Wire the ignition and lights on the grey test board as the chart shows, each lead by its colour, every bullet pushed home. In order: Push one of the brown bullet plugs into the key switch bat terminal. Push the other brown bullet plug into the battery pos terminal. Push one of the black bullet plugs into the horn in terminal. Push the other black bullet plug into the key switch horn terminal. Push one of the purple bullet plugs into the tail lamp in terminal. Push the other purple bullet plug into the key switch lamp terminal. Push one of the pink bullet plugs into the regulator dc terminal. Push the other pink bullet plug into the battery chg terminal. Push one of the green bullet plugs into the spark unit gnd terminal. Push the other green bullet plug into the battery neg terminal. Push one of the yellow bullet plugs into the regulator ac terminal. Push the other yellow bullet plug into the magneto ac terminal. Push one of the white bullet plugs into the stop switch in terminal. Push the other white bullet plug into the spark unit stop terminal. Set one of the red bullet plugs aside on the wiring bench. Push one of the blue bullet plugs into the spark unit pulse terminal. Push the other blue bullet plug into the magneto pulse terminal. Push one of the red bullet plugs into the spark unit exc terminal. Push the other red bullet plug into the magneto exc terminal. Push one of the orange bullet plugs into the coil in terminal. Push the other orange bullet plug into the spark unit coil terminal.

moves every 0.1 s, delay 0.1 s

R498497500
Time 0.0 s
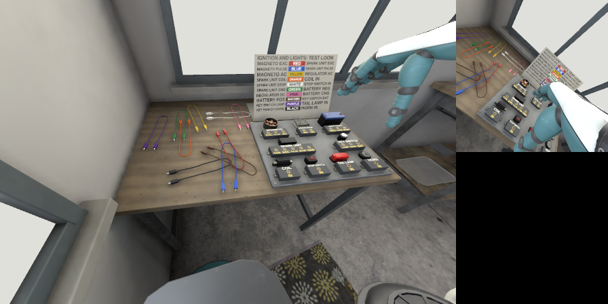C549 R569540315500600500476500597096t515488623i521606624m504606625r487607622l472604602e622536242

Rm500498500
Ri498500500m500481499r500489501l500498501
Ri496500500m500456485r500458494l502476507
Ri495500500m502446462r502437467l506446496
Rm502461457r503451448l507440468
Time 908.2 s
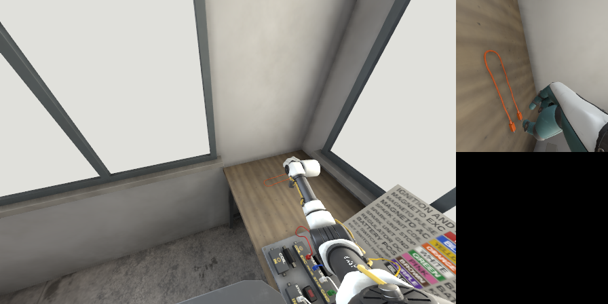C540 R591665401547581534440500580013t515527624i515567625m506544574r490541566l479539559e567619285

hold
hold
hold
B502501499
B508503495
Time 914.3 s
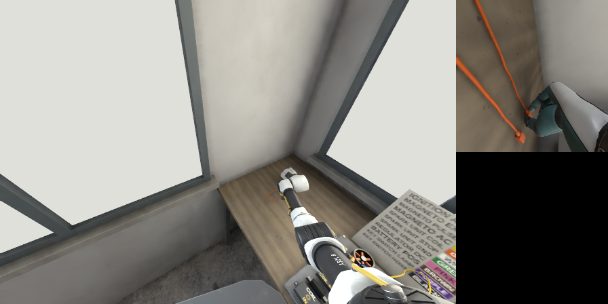C540 R596683399558573535449500586000t515535624i516557625m506544569r490540561l479539555e562621287

Ri502486495m500500497r500501497l500501498
R499495496t502517494i503483493m500500497l500501498
R499492495500499500500t502518494i503482493m500500497r500501498
R499488495499498502500m500500497l500501499
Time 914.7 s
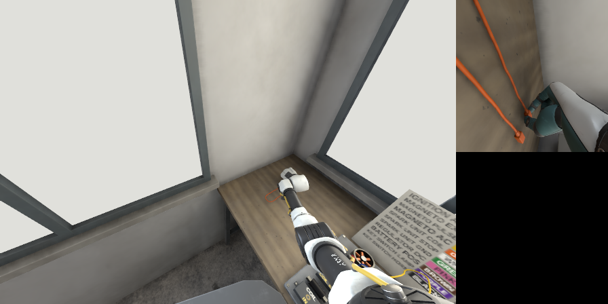C540 R596683399558573535448500586000t515536624i516557625m506544565r490541558l479541552e562621287

R499483495498497503500m500501498r499501499
R499476495497495505500l500501499
R498471494495493506500
R494465493494492507500
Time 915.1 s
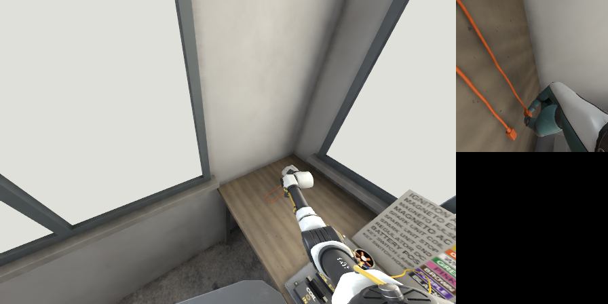C540 R595676398553577535444500583000t515536624i516557625m506545563r490542557l478542551e566622284

R489463491494491508500
R481461488493489509500
R475460486492487510500
R468460483492485510500
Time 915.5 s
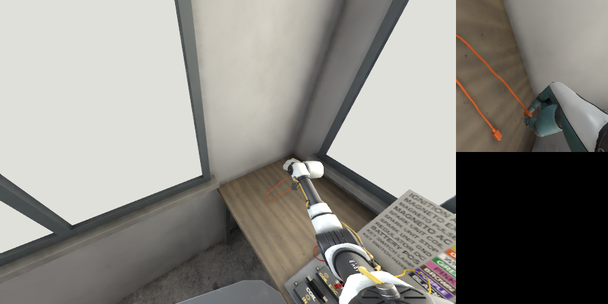C540 R589663396539585534433501574000t515536624i516557625m506545563r490542557l478542551e575620281

R464463479492484509500
R461467473491482509500
R461474468491481508500
R462480463491480506500
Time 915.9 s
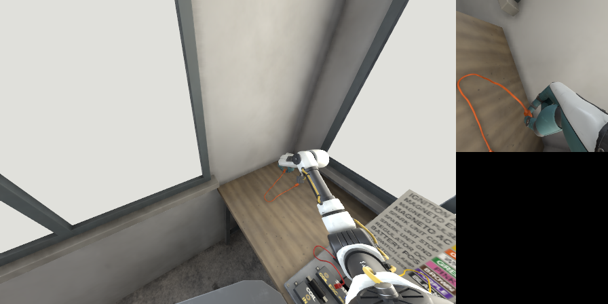C540 R574650388521593531418499557000t515536624i516557625m506545563r490542557l478542551e582616280

R463487458491480505500
R465491453491479504500
R467495451492479503500
R471497449491480502500
